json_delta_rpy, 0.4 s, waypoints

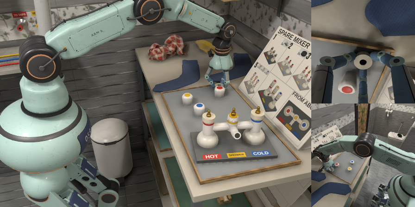R 598 270 28, -1 0 -100, 99 -13 -1, 35, tips 0 -25 146, 22 12 146, -22 13 146. Base. Camera 366 -806 645, -4 84 -54, 100 1 -6

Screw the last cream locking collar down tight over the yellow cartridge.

{"arm": {"position": {"x": 0.3, "y": -0.7, "z": 8.3}, "rotation": {"roll": 0.4, "pitch": -0.2, "yaw": 0.0}, "grip": 0.14, "thumb": {"thumb_x": 0.0, "thumb_y": 8.2, "thumb_z": -3.4}, "index": {"index_x": -11.1, "index_y": -6.3, "index_z": -5.2}, "middle": {"middle_x": 12.1, "middle_y": -6.4, "middle_z": -5.3}}, "base": {"forward": -0.4, "left": 0.1, "turn_left": 0.0}}
